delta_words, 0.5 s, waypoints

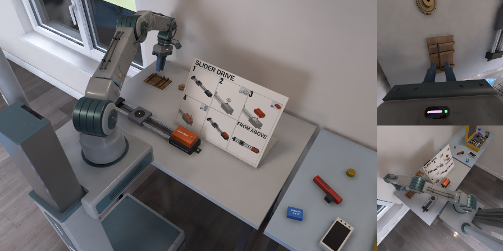R -143 896 1267, -20 93 -30, -50 -36 -78, 22. Base. Camera 960, 0 72 69, 100 0 0

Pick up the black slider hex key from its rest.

R left 8 down 40 near 11 tipnear 6 tipleft 3 close 9 B500500500
